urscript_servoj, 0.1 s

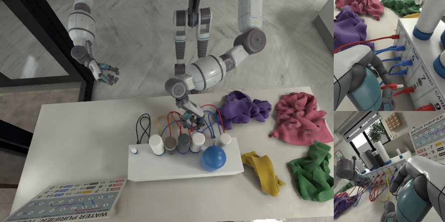R joints -25 64 18 97 -28 47 145, 473 -483 183, 9 90 -43, 98 -1 17, 12, tips 24 35 133, 26 81 136, 9 54 93. L joints 66 4 -76 72 18 -101 167, 774 -103 84, 56 -19 -81, 1 -97 23, 0, tips 22 -44 133, 28 -71 137, 9 -56 78. Torso joints 554. Base. Camera 1081 -206 970, -43 -2 -90, 5 100 -5
servoj([-0.4442, 1.1105, 0.3075, 1.6884, -0.4843, 0.8205, 2.5376]) # right
rq_move(229) # right
set_thumb([0.024, 0.035, 0.133]) # right
set_index([0.026, 0.081, 0.136]) # right
set_middle([0.009, 0.054, 0.093]) # right
servoj([1.1601, 0.0662, -1.3332, 1.2638, 0.3214, -1.7700, 2.9142]) # left
rq_move(255) # left
set_thumb([0.022, -0.044, 0.133]) # left
set_index([0.028, -0.071, 0.137]) # left
set_middle([0.009, -0.056, 0.078]) # left
set_torso([0.554])
set_base([0.000, 0.000, 0.0000])

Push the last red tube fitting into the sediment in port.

servoj([-0.4424, 1.1106, 0.3058, 1.6864, -0.4839, 0.8217, 2.5372]) # right
rq_move(228) # right
set_index([0.026, 0.082, 0.135]) # right
servoj([1.1664, 0.0421, -1.3177, 1.2183, 0.3306, -1.7763, 2.9156]) # left
set_thumb([0.024, -0.054, 0.128]) # left
set_index([0.029, -0.059, 0.129]) # left
set_middle([0.009, -0.056, 0.077]) # left
set_base([0.000, 0.000, -0.0001])
